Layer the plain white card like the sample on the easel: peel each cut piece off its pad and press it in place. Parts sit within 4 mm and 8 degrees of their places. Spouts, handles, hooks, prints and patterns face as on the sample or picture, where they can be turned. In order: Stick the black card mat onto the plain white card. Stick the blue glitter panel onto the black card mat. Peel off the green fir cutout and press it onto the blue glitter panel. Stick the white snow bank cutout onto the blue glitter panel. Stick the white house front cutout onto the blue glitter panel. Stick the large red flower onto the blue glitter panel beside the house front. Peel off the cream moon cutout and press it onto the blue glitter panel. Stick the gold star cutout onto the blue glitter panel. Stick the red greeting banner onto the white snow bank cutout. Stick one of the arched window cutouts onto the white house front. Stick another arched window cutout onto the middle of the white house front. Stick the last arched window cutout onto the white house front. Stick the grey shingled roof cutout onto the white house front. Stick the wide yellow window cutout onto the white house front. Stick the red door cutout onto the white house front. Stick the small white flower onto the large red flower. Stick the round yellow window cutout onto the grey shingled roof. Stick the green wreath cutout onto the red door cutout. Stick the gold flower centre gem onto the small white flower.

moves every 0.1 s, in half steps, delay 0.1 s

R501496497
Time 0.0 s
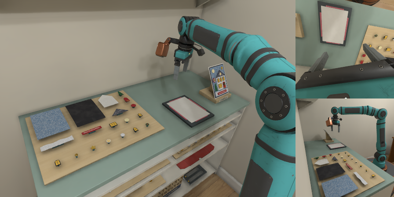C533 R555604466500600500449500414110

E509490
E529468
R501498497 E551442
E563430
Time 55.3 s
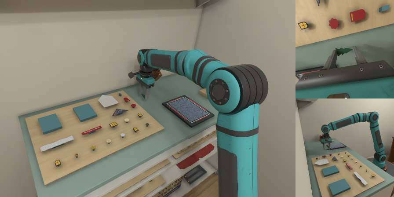C533 R516648478500600500440500580049

R632498444
R632498444
R631498446
R631502446
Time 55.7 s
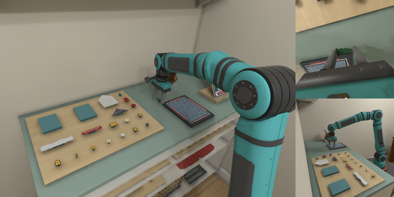C533 R535649470500600500440500580049

R631508446
R630514447
R619518452
R602518457
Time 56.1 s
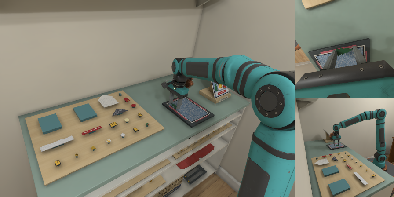C533 R559651461500600500440500580049

R578516466
R554510475
R531504486
R516500492
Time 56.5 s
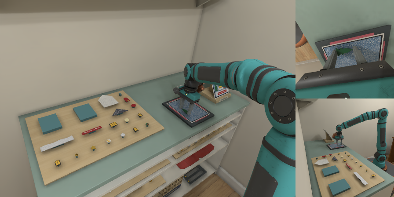C533 R570653457500600500440500580049

hold
hold
hold
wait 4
R501508498
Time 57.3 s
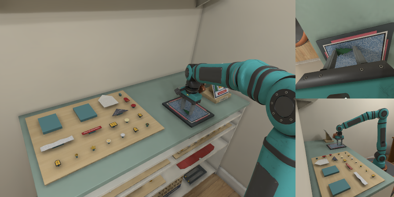C533 R571654456500600500440500580049

R501518498
R503524500
R503520500
hold
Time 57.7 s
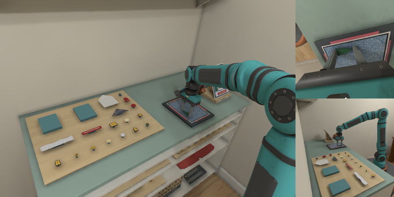C533 R571657457500600500440500580049

hold
hold
R500498497
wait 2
R501498498500500500503
hold
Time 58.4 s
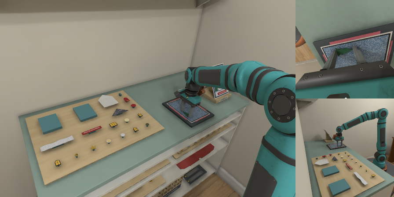C533 R571658457500600500440500580050

R501492498
R500484497
R502480494
R507484488
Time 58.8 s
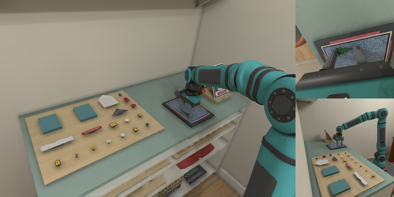C533 R571656457500600500440500580052

R510490487
hold
hold
hold
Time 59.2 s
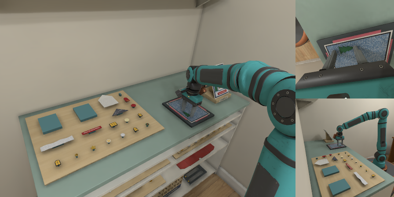C533 R572655455500600500440500580052

R501498496500500500460
R501498496500500500460
R501498498500500500462
R501496498
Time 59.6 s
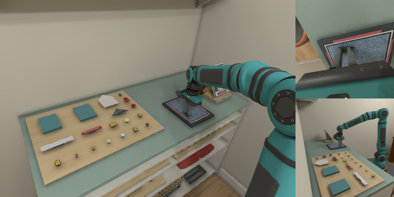C533 R572655455500600500440500580000

hold
hold
R500502497
R500512497
R501516498
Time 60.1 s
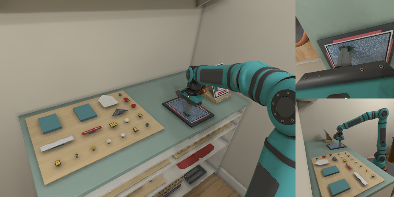C533 R572656455500600500440500580000

hold
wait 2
R500494497
R498486496
R490466493
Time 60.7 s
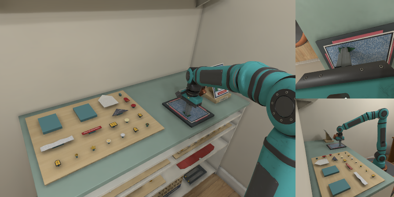C533 R572657455500600500440500580000

R478450486502500501539
R452448477
R426460465
R402478454500500500500
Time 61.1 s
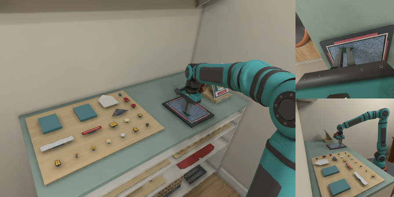C533 R567650453500600500440500580033

R385488446
R377494440
R373496439
R373498439
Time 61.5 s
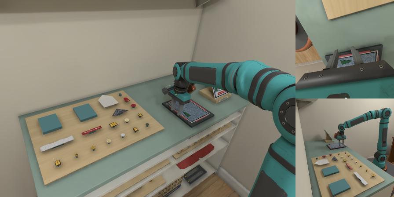C533 R549648445501600500440500580039

R372498441
R372498441
R373498439
R371498438
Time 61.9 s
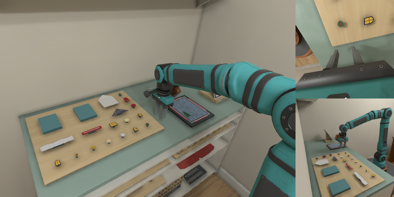C533 R528648435501600501440500580039

R372498438
R370498439
R372500441
R372500441
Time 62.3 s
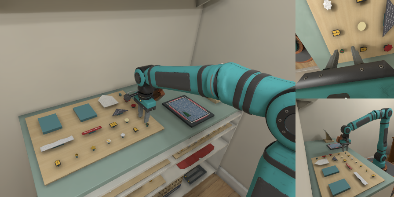C533 R507648425501600501440500580039

R372498441
R370498439
R370498439
R370498439
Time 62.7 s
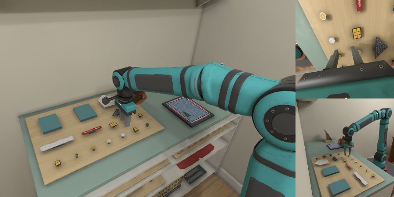C533 R485649416501600501440500580039

R372498441
R372498441
R372500441
R372500441
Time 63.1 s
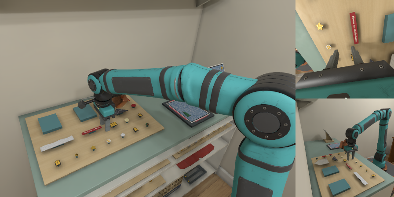C533 R464649406501600501440500580039

R372502441
R372502441
R373506442
R385506446
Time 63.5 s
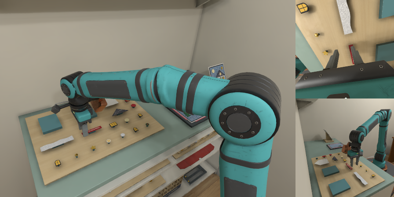C533 R446649398501600501440500580039

R401506452
R427504464
R449504474
R472500487
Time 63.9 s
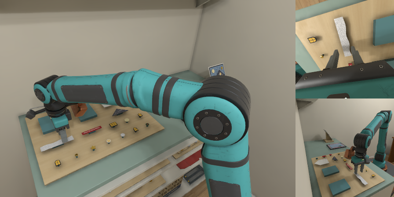C533 R428650390501600501440500580039

R488500493
hold
R498498499
hold
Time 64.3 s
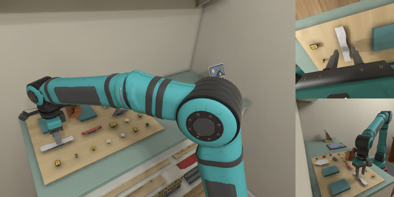C533 R424651388500600500440500580039

hold
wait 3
R503498502
hold
hold
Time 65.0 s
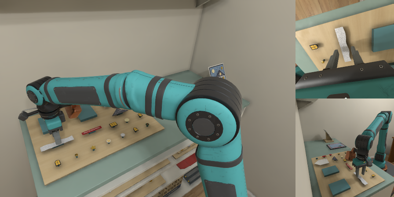C533 R424651388500600500440500580039

hold
hold
R501510498
R501524498
R501530498
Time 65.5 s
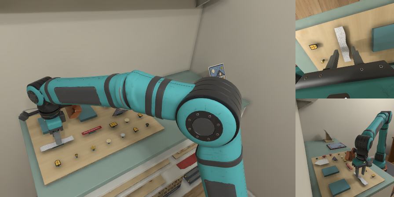C533 R424653388500600500440500580039

R501526498
R502514497
hold
R501500498
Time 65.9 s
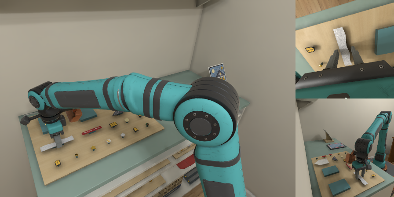C533 R424656388500600500440500580039

hold
hold
R502498501500500500485
hold
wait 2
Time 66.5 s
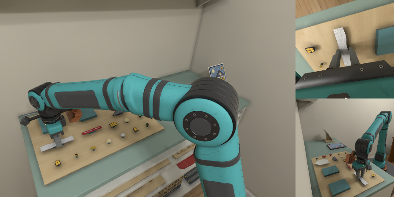C533 R424656388500600500440500580026

R503494500
R503488500
R506476502
R516460505
R539454514
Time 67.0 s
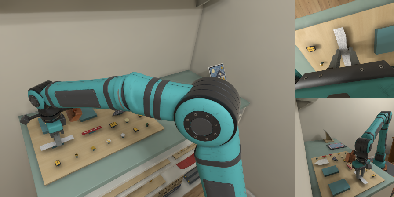C533 R425654389500600500440500580026

R566460525
R592474537
R613486546
R626494549
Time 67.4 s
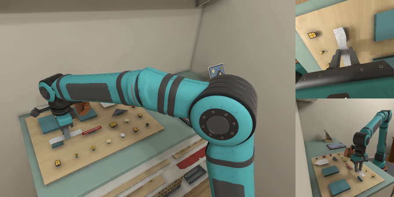C533 R435649393500600500440500580026

R632496551
R633496552
R635496553
R635496553
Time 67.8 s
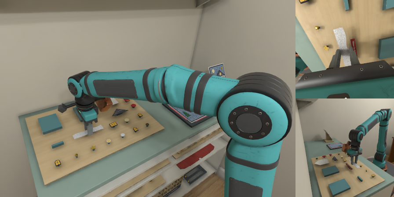C533 R456648401500600500440500580026

R633498552
R633498552
R633498552
R633496552
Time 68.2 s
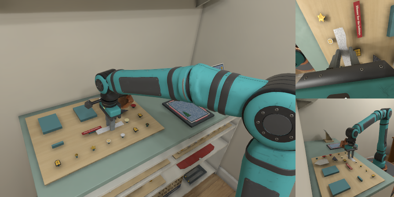C533 R481648411500600500440500580026

R633498552
R633498552
R635498553
R635496553
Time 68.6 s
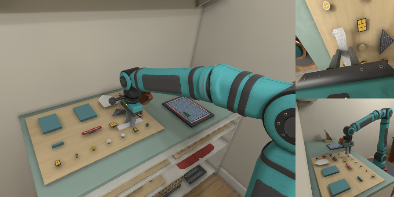C533 R503649420500600500440500580026

R633496552
R633498552
R633498552
R635496553
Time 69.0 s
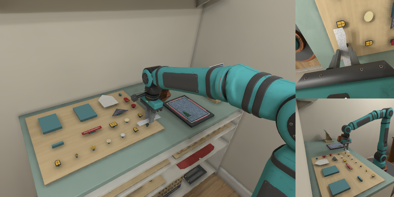C533 R525649429499600500440500580026

R632496554
R632498554
R633498552
R635498553
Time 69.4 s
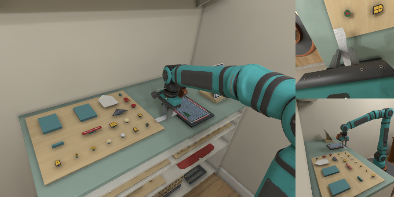C533 R546648438499600500440500580026

R635500553
R635506553
R634512555
R626518552
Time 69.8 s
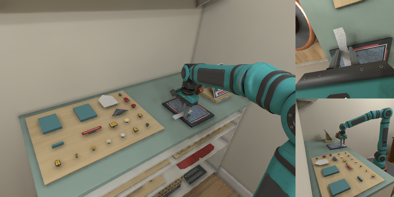C533 R566649446499600500440500580026

R615520546501502498500
R593518536
R568512526
R543506516
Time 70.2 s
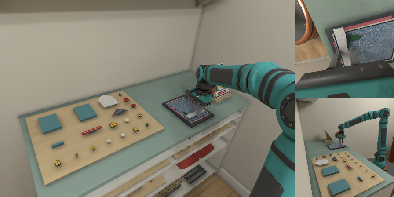C533 R584653453499600500441500580026

R524502508
hold
hold
hold
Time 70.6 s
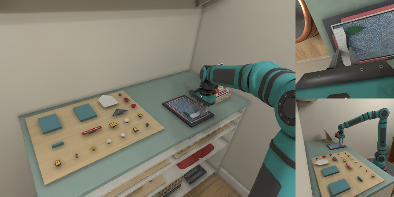C533 R588653455500600500441500580026

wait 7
R500496497
hold
hold
R500504500500498500500
R499510502
R499516502
R499518502
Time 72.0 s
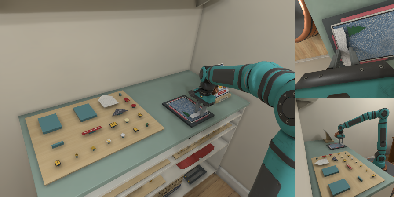C533 R588654455500600500440500580026

R500516500
R501512498
hold
hold
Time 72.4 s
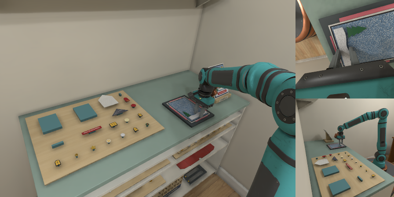C533 R587657455500600500440500580026

hold
R500498497500500500503
hold
R500496497
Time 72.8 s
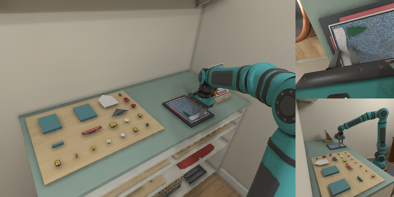C533 R587658455500600500440500580029

R501488498
R501480498
R500480497
R498488496
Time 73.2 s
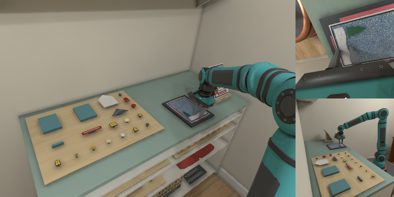C533 R588656455500600500440500580029

hold
hold
R500498497500500500470
hold
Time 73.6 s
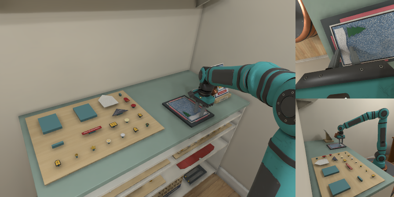C533 R587655455500600500440500580029

hold
hold
R501502498
R501510498
R501514498
